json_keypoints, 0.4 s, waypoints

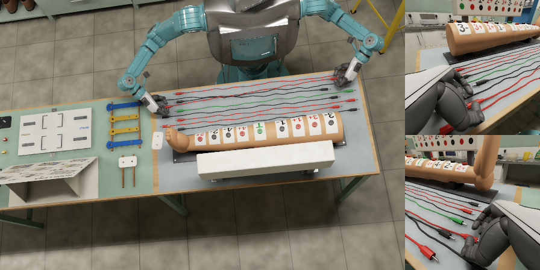R 306 -417 13, -11 64 -76, 98 17 0, 8, tips 17 31 106, 18 64 108, 6 43 74. L 270 338 14, -12 -64 -76, -98 18 0, 9, tips 18 -30 107, 18 -64 108, 7 -44 73. Base. Camera 1070 -81 1808, -32 -10 -94, 8 99 -13
{"right": {"points": [319.1, -494.3, 104.2, 291.7, -419.5, 13.4, 319.4, -414.6, 13.4], "thumb": [17.3, 30.6, 106.1], "index": [17.6, 64.0, 107.7], "middle": [6.5, 43.5, 74.1]}, "left": {"points": [284.0, 415.0, 104.8, 255.8, 340.5, 13.9, 284.2, 335.3, 13.9], "thumb": [17.7, -29.9, 106.6], "index": [17.6, -63.6, 107.7], "middle": [6.6, -43.9, 73.5]}, "base": [0.0, 0.0, 0.000]}

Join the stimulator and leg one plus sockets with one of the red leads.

{"right": {"points": [318.4, -494.6, 241.7, 291.1, -419.8, 150.9, 318.6, -414.9, 150.9], "thumb": [17.2, 30.5, 106.1], "index": [17.4, 63.8, 107.5], "middle": [6.5, 43.6, 74.4]}, "left": {"points": [283.2, 415.6, 241.5, 255.9, 340.9, 150.6, 283.9, 335.7, 150.9], "thumb": [17.6, -29.6, 106.0], "index": [17.2, -62.9, 107.9], "middle": [6.6, -43.1, 73.9]}}
